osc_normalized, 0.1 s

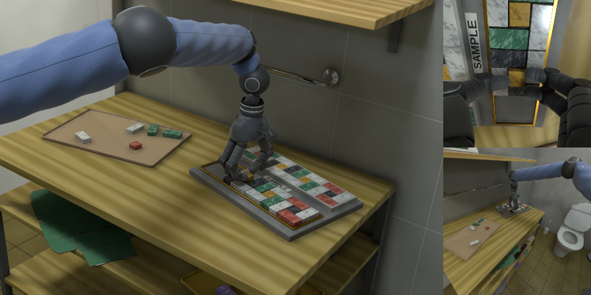R 938 -468 46, 0 1 -100, -98 19 1, 20, tips 0 -22 159, 15 20 161, -15 20 160. Base. Camera -149 -1284 793, 69 57 -44, 66 -75 5

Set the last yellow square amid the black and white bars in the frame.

[-0.001, 0.003, -0.016, 0.000, 0.000, 0.000, 0.93, 0.000, 0.000, 0.000, 0.000, 0.000, 0.000, 0.000, 0.000, 0.000, 0.000, 0.000, 0.000]
